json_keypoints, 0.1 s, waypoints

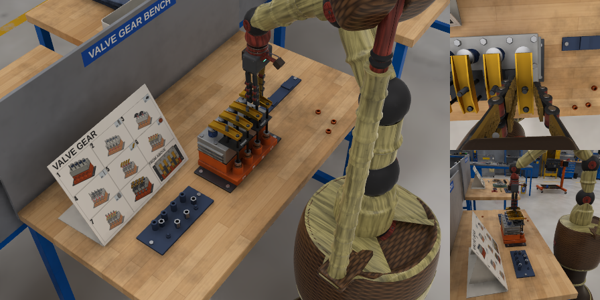R 536 -109 219, 0 -1 -100, 15 -99 1, 26. Base. Camera -424 941 1451, 50 -47 -72, -70 -71 -2
{"arm": {"points": [535.8, -108.2, 339.4, 532.6, -85.9, 219.2, 539.7, -131.8, 219.5]}, "base": [0.0, 0.0, 0.000]}

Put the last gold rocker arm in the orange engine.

{"arm": {"points": [535.5, -108.1, 332.0, 533.0, -90.1, 211.9, 538.8, -127.3, 212.1]}, "base": [0.8, -1.0, 0.000]}
